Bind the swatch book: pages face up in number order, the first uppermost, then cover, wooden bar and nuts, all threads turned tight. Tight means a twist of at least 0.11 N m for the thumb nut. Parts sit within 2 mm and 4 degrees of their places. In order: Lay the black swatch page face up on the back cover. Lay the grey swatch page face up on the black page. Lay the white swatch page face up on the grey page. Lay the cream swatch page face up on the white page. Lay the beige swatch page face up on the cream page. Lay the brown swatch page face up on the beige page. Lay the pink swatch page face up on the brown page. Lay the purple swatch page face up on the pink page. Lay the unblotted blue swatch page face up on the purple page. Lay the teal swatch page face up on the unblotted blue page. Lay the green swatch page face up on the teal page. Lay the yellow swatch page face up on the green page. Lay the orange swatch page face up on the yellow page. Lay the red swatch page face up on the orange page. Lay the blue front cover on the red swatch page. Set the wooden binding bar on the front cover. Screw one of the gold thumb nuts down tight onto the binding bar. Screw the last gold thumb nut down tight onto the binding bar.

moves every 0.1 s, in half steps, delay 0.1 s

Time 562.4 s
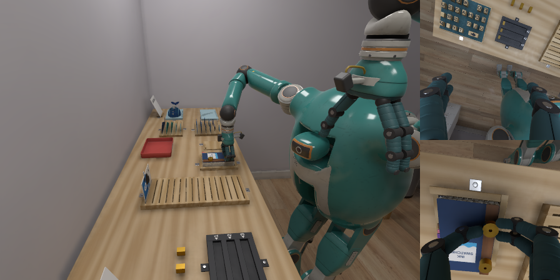C523 R520633498500600500542500409020t500480629i512518630m488516631e547541560 L566543343500600500466500594126t500575645i512426647m488426647e639496331

R500498498498388500500t500499500m500502500
R500498498498388500500
R500498498500386500500m500502500
R500498498500386500500m500502500
R500500498498388500500t500499501
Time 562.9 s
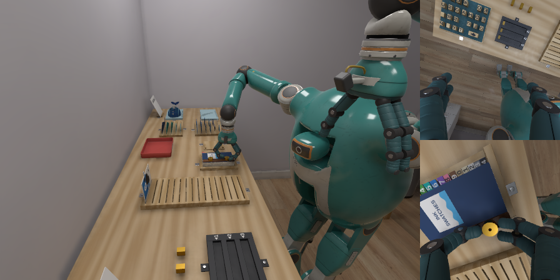C523 R520632498500600500600500494024t500479629i512520630m488519631e547541560 L566543343500600501466500594126t500575645i512426647m488426647e639496331

R502500498498388498500
R502500500498386500500
R502500500498386500500e499494496
R502500500498388500500
R500500500498388500500
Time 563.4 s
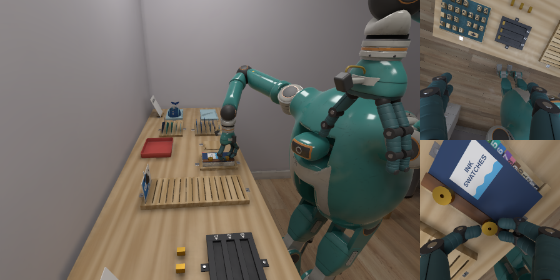C523 R520632498500600500553500585025t500478630i512520630m488520631e547541560 L566543343500600501466500594126t500575645i512426647m488426647e639496331

R502500502500386500500
R502500502500386500500
R502500500498388500500
R500500500498388500500
R500500502498388500500
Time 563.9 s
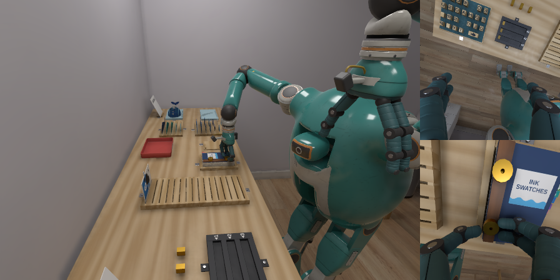C523 R521632498500600500451500587025t500478630i512520630m488520631e548541560 L566543343500600501466500594126t500575645i512426647m488426647e639496331

R500500502498388498500
R500500502500386498500
R500500502498386500500
R500502502498388500500
R498502502498388500500e498494498
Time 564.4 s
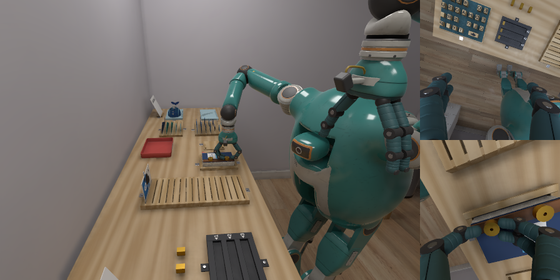C523 R521632498500600500400500499025t500478630i512520630m488520631e548541560 L566543343500600501466500594126t500575645i512426647m488426647e639496331

R498502502498386500500t500505500i500496500m500496500
R498500502498386500500t500506500i500495500m500495500
R500502500500396500500i500495500m500495500
R498500500500436500500t500499500i500501500m500498500
R500500500500478500500t500500499i500498499m500499499
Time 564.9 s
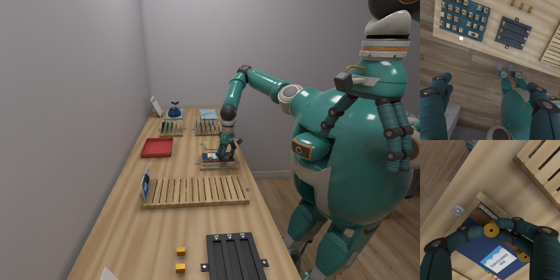C523 R520633499500600500441500420018t500482630i512518631m488516631e547540560 L566543343500600501466500594126t500575645i512426647m488426647e639496331

R500500500500496500500t500503497i500496498m500498498
Rt500506496i500494497m500496497
Rt500505497
R502500500500508500500t500507497i500493497m500494497
R502500500500546500500t500511495i500490496m500491496
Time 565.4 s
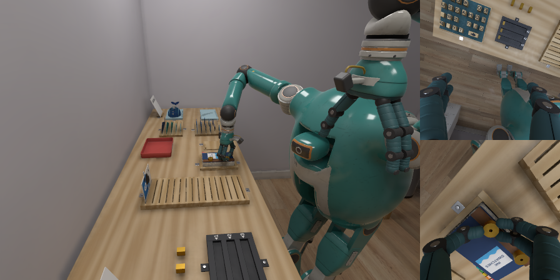C523 R520633498500600500440500420016t500483629i512517630m488515630e547540560 L566543343500600501466500594126t500575645i512426647m488426647e639496331

R502498500500588500500t500511494i500489495m500490495
R502498500502606500500t500511494m500489495
R502500500502610500500
R502500500502610500500
R502500500502610500500
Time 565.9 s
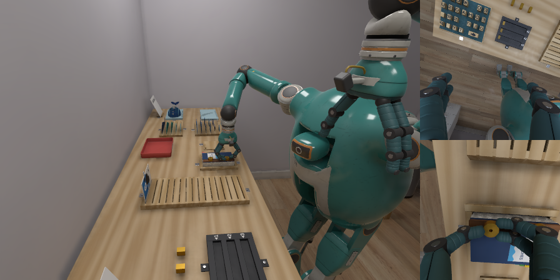C523 R520633498499600500400499501016t500483629i512517631m488515630e548541560 L566543343500600501466500594126t500575645i512426647m488426647e639496331

R502500500502610500500
R502500500500610500500
R502500500500610500500e498494498
R502500500502610500500 Le500498500
R502500500502610500500
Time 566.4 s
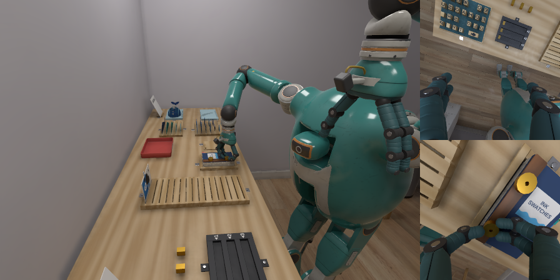C523 R520632498499600500451499587016t500483629i512517631m488515631e547540560 L566542343500600500466500594126t500575645i512426647m488426647e640495331

R502502498500610498500
R500498498500610500500
R500500500502606500500
R500500500502586500500
R500500500500566500500
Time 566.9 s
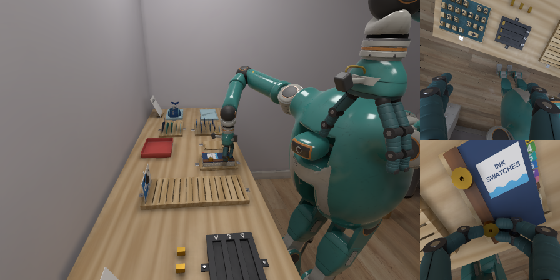C523 R520633498500600500544500590015t500483629i512517631m488515631e547541560 L566543343500600501466500594126t500575645i512426647m488426647e639496331

R500498500500556502500
R500498500500554502500
R500500500500554500500
R500500500500554500500
R500498500502554500500
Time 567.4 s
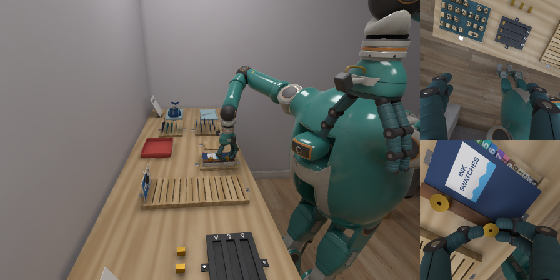C523 R520633498500600500583500555015t500483629i512517631m488515631e547542560 L566543343500600501466500594126t500575645i512426647m488426647e639496331

R500498500502556500500
R500500500500556500500
R500498500500554502500
R500498500500554502500e500492498
R498500500500554500500 Le500500500
